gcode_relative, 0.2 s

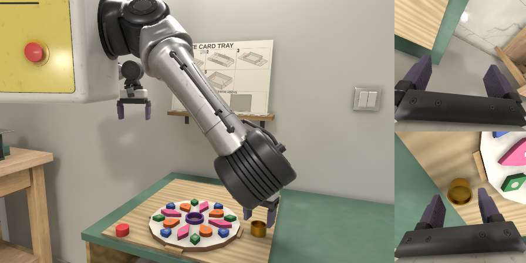R 164 -521 909, 0 0 -100, 55 84 0, 60. L 442 -76 1166, 0 0 -100, 0 100 0, 94. Base. Camera -552 -378 1290, 98 6 -18, 6 -100 1

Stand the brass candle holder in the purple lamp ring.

T1 G91 G1 X0.1 Y-0.6 Z-10.5
